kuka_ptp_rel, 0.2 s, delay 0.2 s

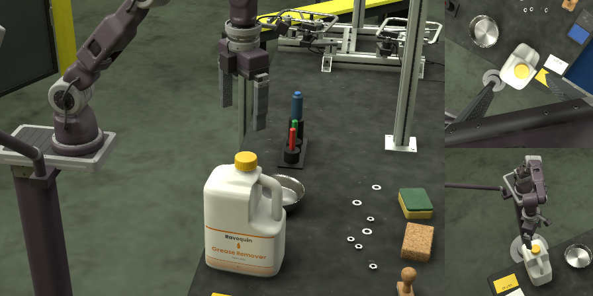R joints 3 35 -21 52 12 95 118, 537 -132 373, -1 1 -100, 69 -73 -1, 110. Camera 755 -1399 1021, -18 85 -49, 98 20 -1

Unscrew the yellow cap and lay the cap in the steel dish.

PTP_REL {A1 -0.44, A2 0.06, A3 -0.66, A4 1.00, A5 0.35, A6 -0.95, A7 2.45}
